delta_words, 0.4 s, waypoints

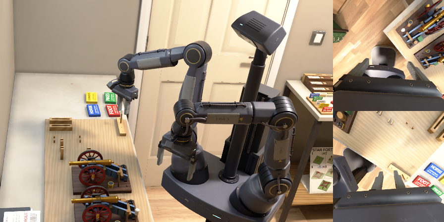R -43 1049 1752, 0 100 -1, -79 1 62, 29. L 163 957 1254, 0 100 0, -84 0 55, 110. Base. Camera 1208, 7 50 86, 99 -14 0

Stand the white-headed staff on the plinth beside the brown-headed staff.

R left 6 down 27 away 102 tipaway 1 cw 2 L right 0 tipaway 0 B500500500
